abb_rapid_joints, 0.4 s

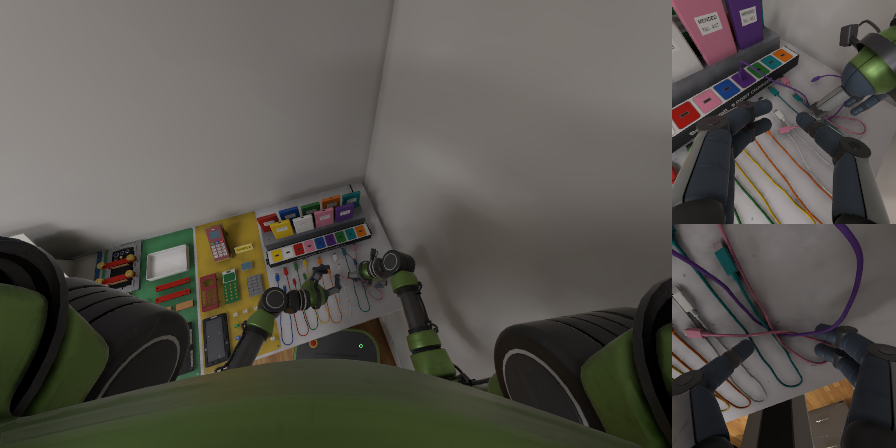R joints -11 -16 99 40 -74 98, 348 -99 33, 0 0 -100, -8 -100 0, 64, tips 0 -41 140, 12 40 142, -12 40 141. L joints -15 -34 108 70 -56 19, 343 33 121, 73 -41 -55, -49 -87 0, 26, tips 0 22 146, 12 -21 147, -12 -21 147. Torso joints 816. Base. Head 3 62. Camera 95 3 953, 47 2 -88, 5 -100 0
T_ROB_R: MoveAbsJ [-11.2,-16.1,98.8,39.8,-74.4,97.5], vmax, fine, tool0;
T_ROB_R: g_MoveTo 64.3;
T_ROB_R: Set_thumb [0.0,-41.0,139.9];
T_ROB_R: Set_index [11.5,40.3,141.5];
T_ROB_R: Set_middle [-11.5,40.5,141.1];
T_ROB_L: MoveAbsJ [-14.8,-34.2,107.9,70.4,-56.0,19.3], vmax, fine, tool0;
T_ROB_L: g_MoveTo 26.2;
T_ROB_L: Set_thumb [0.0,22.2,145.8];
T_ROB_L: Set_index [11.5,-21.2,147.1];
T_ROB_L: Set_middle [-11.5,-20.9,146.8];
Set_torso [815.8];
Set_base [0.0,0.0,0.0];
Set_head [2.8,61.9];

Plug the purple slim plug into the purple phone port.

T_ROB_R: MoveAbsJ [-10.9,-17.0,106.2,38.8,-78.4,100.5], vmax, fine, tool0;
T_ROB_R: g_MoveTo 62.9;
T_ROB_R: Set_thumb [0.0,-38.9,136.9];
T_ROB_R: Set_index [11.5,38.3,138.6];
T_ROB_R: Set_middle [-11.5,37.9,138.2];
T_ROB_L: g_MoveTo 26.0;
T_ROB_L: Set_index [11.5,-21.3,146.3];
T_ROB_L: Set_middle [-11.5,-20.8,146.9];
Set_head [2.7,61.8];
